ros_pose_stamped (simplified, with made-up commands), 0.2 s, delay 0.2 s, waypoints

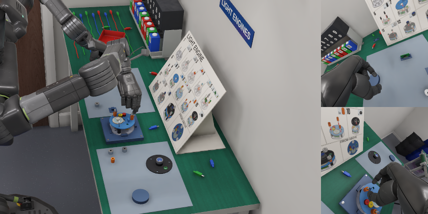R 519 -21 100, 0 0 -100, 24 -97 0, 11, tips 15 29 124, 15 65 126, 6 43 74, -10 40 66, -22 40 59. L 442 246 112, 0 0 -100, -94 -35 0, 11, tips 15 -28 124, 15 -66 125, 6 -43 74, -10 -40 66, -21 -39 59. Base. Camera 164 -1469 1246, 24 76 -60, 97 -25 8
right_pose: {position: {x: 0.5185, y: -0.0206, z: 0.1003}, orientation: {x: -0.993, y: -0.120, z: 0.000, w: 0.001}}
right_gripper: {position: 0.0105}
right_thumb: {thumb_x: 0.0151, thumb_y: 0.0286, thumb_z: 0.1243}
right_index: {index_x: 0.0150, index_y: 0.0651, index_z: 0.1256}
right_middle: {middle_x: 0.0059, middle_y: 0.0430, middle_z: 0.0737}
right_ring: {ring_x: -0.0098, ring_y: 0.0402, ring_z: 0.0658}
right_little: {little_x: -0.0218, little_y: 0.0396, little_z: 0.0592}
left_pose: {position: {x: 0.4423, y: 0.2465, z: 0.1120}, orientation: {x: 0.822, y: -0.569, z: 0.000, w: 0.001}}
left_gripper: {position: 0.0111}
left_thumb: {thumb_x: 0.0153, thumb_y: -0.0284, thumb_z: 0.1239}
left_index: {index_x: 0.0151, index_y: -0.0657, index_z: 0.1253}
left_middle: {middle_x: 0.0063, middle_y: -0.0433, middle_z: 0.0743}
left_ring: {ring_x: -0.0099, ring_y: -0.0400, ring_z: 0.0661}
left_little: {little_x: -0.0215, little_y: -0.0391, little_z: 0.0595}
base: {forward: 0.0000, left: 0.0000, turn_left: 0.000}

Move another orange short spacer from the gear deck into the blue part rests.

right_pose: {position: {x: 0.5185, y: -0.0212, z: 0.1003}, orientation: {x: -0.992, y: -0.125, z: -0.001, w: 0.001}}
right_gripper: {position: 0.0104}
right_thumb: {thumb_x: 0.0153, thumb_y: 0.0292, thumb_z: 0.1243}
right_index: {index_x: 0.0151, index_y: 0.0647, index_z: 0.1255}
right_middle: {middle_x: 0.0066, middle_y: 0.0432, middle_z: 0.0726}
right_ring: {ring_x: -0.0099, ring_y: 0.0401, ring_z: 0.0657}
right_little: {little_x: -0.0216, little_y: 0.0396, little_z: 0.0593}
left_pose: {position: {x: 0.4422, y: 0.2472, z: 0.1115}, orientation: {x: 0.823, y: -0.568, z: 0.000, w: 0.001}}
left_gripper: {position: 0.0112}
left_thumb: {thumb_x: 0.0153, thumb_y: -0.0291, thumb_z: 0.1240}
left_index: {index_x: 0.0148, index_y: -0.0652, index_z: 0.1252}
left_middle: {middle_x: 0.0062, middle_y: -0.0433, middle_z: 0.0739}
left_ring: {ring_x: -0.0099, ring_y: -0.0400, ring_z: 0.0659}
left_little: {little_x: -0.0210, little_y: -0.0391, little_z: 0.0593}
base: {forward: 0.0005, left: 0.0005, turn_left: -0.001}
